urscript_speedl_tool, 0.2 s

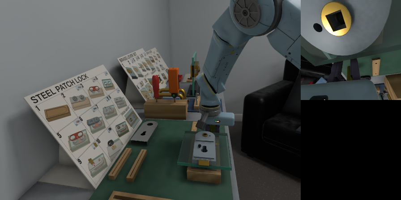R 178 386 653, 0 100 0, -95 0 32, 19. Base. Camera 403, -3 34 94, 100 8 0

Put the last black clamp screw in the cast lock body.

speedl(in_tool([-0.012, 0.037, -0.062, 0.00, 0.00, 0.00]), a=5)
rq_move(255)
set_base([0.000, 0.000, 0.00])
